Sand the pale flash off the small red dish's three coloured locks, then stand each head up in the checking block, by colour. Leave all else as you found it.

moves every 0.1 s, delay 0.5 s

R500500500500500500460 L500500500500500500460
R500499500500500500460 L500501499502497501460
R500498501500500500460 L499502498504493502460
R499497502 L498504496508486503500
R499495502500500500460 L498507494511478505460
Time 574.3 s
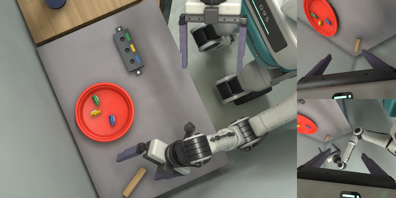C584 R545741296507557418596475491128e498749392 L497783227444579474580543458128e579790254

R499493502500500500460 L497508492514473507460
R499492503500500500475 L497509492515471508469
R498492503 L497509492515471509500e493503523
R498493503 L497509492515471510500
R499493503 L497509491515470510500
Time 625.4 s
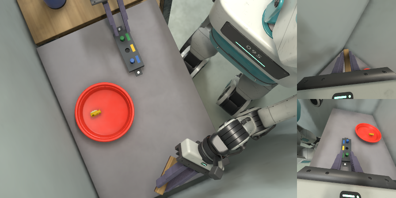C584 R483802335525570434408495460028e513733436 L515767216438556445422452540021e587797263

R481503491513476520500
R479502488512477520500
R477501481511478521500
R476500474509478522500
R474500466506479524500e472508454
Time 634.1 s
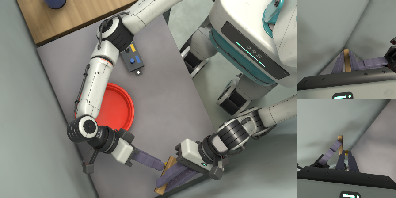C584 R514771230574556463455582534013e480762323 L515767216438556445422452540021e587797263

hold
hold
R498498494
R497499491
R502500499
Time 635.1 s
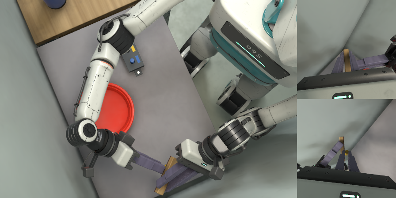C584 R514769229574557464454582535013e481759320 L515766216438556445422452540021e587797263

R502498503
R495498493
R499500497
R506501508e495506510
R502499503499500500500e497501505
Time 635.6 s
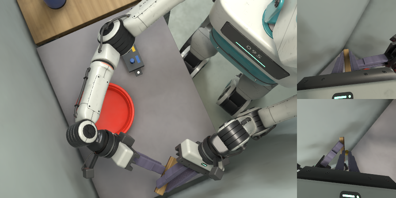C584 R514769229574557464454582535013e481760321 L515767216438556445422452540021e587797263

R495498493e501491493
R499499497e500497498
R506500507
R502499503
R496498493
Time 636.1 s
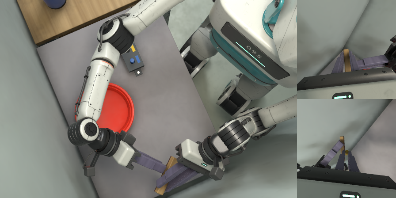C584 R515769230574557463454582535013e480761322 L515767216438556445422452540021e587797263

R500499498
R506500508
R502499503
R496498493
R500499497
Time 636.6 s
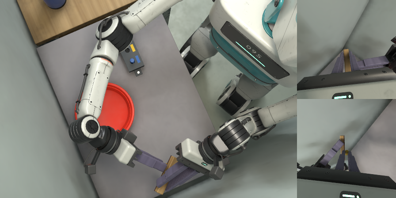C584 R515769230574557463454582535013e480760322 L515767217438556445422452540021e587797263

R506501509
R504504511
R497510506
R492514503
R492514504
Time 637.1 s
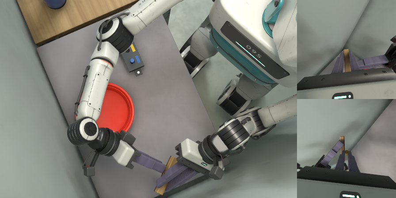C584 R514769229574557464454582535013e481759321 L515767216438556445422452540021e587797263

R495510503
R497506501
hold
hold
hold
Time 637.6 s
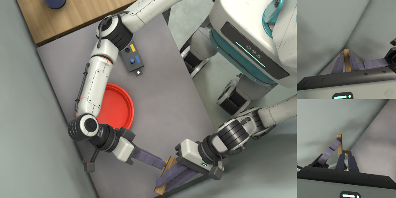C584 R514772232574556463454582534013e479763324 L514767216438556445422452540021e587797263

R498502509498499502500 L498503499500500499500
R495504520496498505500 L495507498499501497500
R491508534492497509500 L492512498498501495500
R488511546489495513500 L490516497498502494500
R486512554488493515500 L488518496498502493500
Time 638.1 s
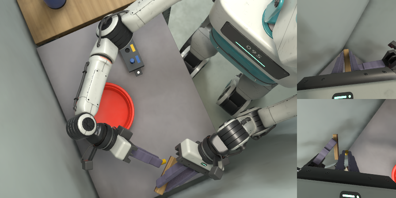C584 R512775232574557463454582534013e479764325 L515767216438556445422452540021e587797263

R485513557488492517500e490506562 L487519496497502493500
R484514557488491517500e494501565 L487520496497503493500
R484513557489491517500 L487520495498503493500
R484513558489491518500 L487520495498502492500
R485513557490491518500 L487520496498502492500
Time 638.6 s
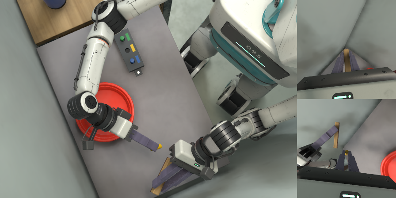C584 R508779246567562459442578523013e474770341 L511772215441559445419459542021e588797262

R487511549492492515500 L489517497498502494500
R488509540493493512500 L491513497498502495500
R489509536494493511500 L492512496499502495500
R492507530495495510500e513443542 L493510497499502496500
R495504522497496507500e510426529 L495508499
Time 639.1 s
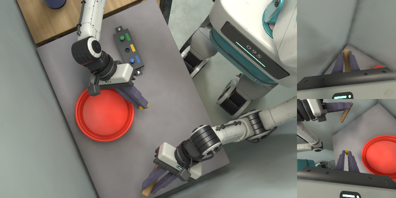C584 R499786278551571452418557496013e472770378 L504783212448565445416473547021e588796260

R496504518498496506500e510420514 L497506499500501498500
R494504517498497506500e514431509 L497506498500501497500
R493503518497498506500 L496506499499501497500
R494504518497497506500 L495506499499501498500
R493507524497496508500 L494508498499501497500
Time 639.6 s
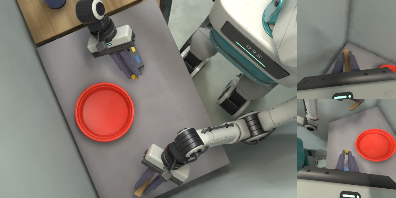C584 R493791300540575448408534479013e479749409 L499791210453568444416483551021e586794259

R490512535496494512500 L491514497499502495500
R489516537495494513500 L488518496499503493500
R493520527497495509500 L487519496499503493500
R496521515499497504500 L489516497499502494500
R498517506 L493512498499502496500e497494493
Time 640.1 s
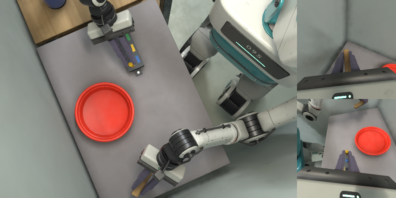C584 R490793308535577446407524473013e486718415 L497794210455570445416487552021e585794259

R500511502501499501500 L496506498499501498500e500496491
hold
hold
R500500500
hold
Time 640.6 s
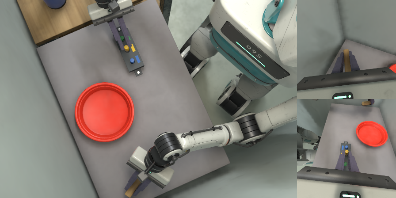C584 R485802324526578443407504463013e496712421 L491803208461574445417498556021e582790258

hold
R501501499
R501503498
R500504499
R500505500
R500506500
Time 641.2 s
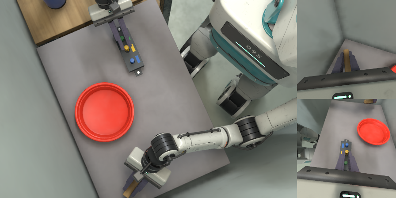C584 R485805324526578444407504463013e495713420 L490805207462574445418500557021e582789256

R500506500
R500505500
R500505500
R500505500
R500505500
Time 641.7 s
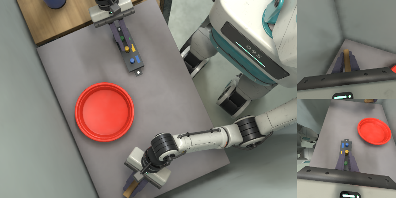C584 R486807324526578443407504463013e494713420 L490805207462574445418500557021e582789256

R500504500
hold
hold
R500500500500501500515
hold
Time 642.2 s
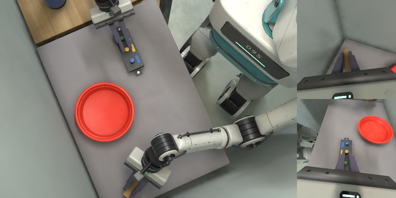C584 R486810324526578443407504463013e492715420 L490805207462574445418500557021e582789256

hold
hold
hold
hold
hold
R500497501
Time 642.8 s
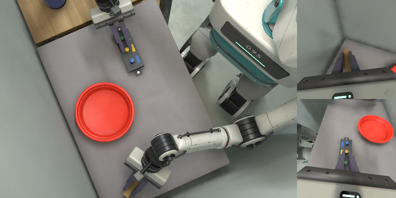C584 R486810324525578443407504463013e492715420 L490805207462574445418500557021e582789256

R500492502
R499483504e509489503
R497474507499499500500e515484505
R493467514
R489462522499500501517
R488461525498500501500e533492517 L500502500499501500500
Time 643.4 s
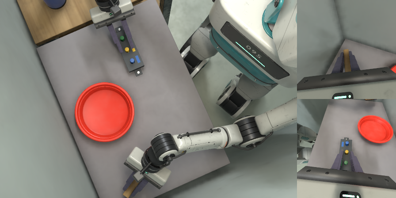C584 R486809324525578443407504463028e492715420 L490805207462574445418500557021e582789256

R489465525498500501500e529503518 L499505499498501501500
R491475519498500501500e520507513 L498511498496501503500
R495487511 L499516497495501504500
R498495504 L499518497495501504500
L499515498496500503500
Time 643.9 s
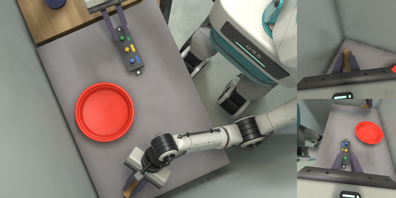C584 R482795330525578442407502463028e503707424 L490805207462574445418500557021e582789256

L500511499498500501500
L500507500
hold
L500501500
hold
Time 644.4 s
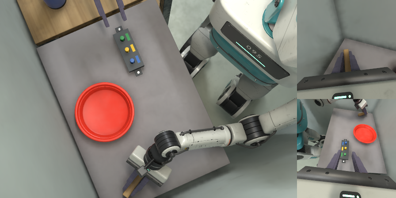C584 R478783339524577440407500463045e513708430 L489812206457567440419500558021e587794257

hold
L500501500500500500523
hold
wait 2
L500498500
L501494501
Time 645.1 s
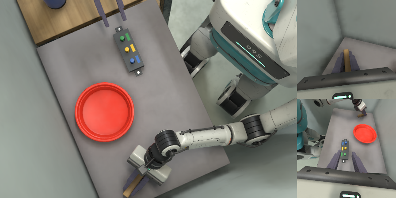C584 R478783339524577440407500463045e513708430 L489815206457567439419500558021e588795257

L502488502
L502479504
L503474505
L502477503
L502484502
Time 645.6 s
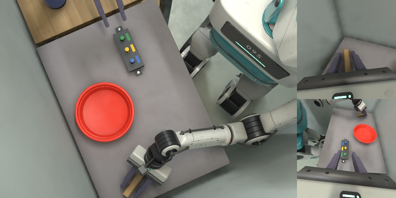C584 R478783339524577440407500463045e513708430 L489814206457567439419500558044e588795257

L501492501
hold
hold
hold
hold
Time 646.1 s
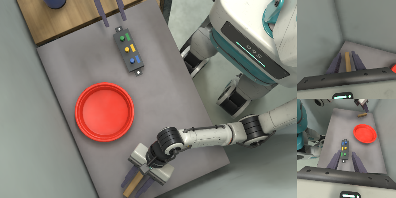C584 R478783339524577440407500463045e513708430 L490804208457567439419500558044e586793257

hold
hold
hold
hold
hold
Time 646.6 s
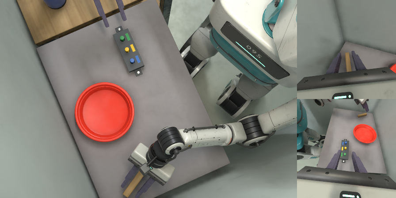C584 R478783339524577440407500463045e513708430 L491802208457567439419500558044e586793257

hold
hold
hold
hold
hold
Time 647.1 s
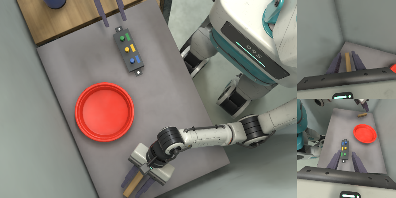C584 R478783339524577440407500463045e513708430 L491802208457567439419500558044e586793257

done
